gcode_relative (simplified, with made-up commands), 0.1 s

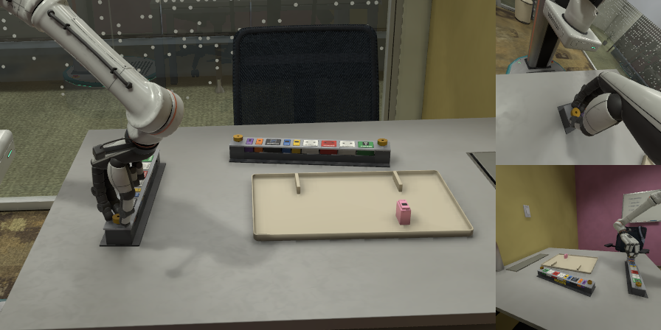R 477 -248 67, -1 0 -100, -57 82 1, 19, tips 21 46 177, 33 87 178, 8 86 178, -14 59 80, -31 59 72. Base. Camera 624 -1525 741, 9 91 -41, 99 -11 -2

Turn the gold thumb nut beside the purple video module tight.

G91 G1 X0.4 Y0.1 Z-0.9 A-0.1 B0.2 C4.8 S22.0
M100 (thumb) 0.0 -1.5 -0.2
M100 (index) 0.2 2.1 0.0
